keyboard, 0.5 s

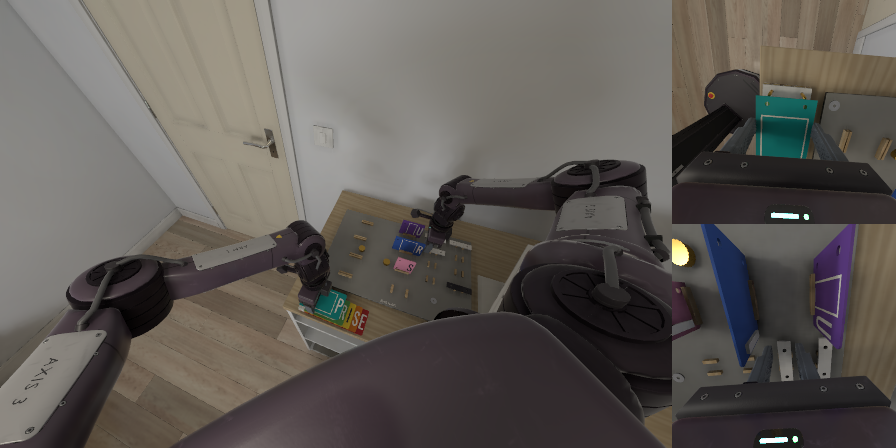R 346 715 460, 1 100 0, 35 0 94, 32. L -59 680 252, -1 100 0, 36 0 93, 79. Base. Head -26 52. Camera 754, 0 79 62, 100 0 0

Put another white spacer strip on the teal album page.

R> f10 L> a7 f4 w3 x10
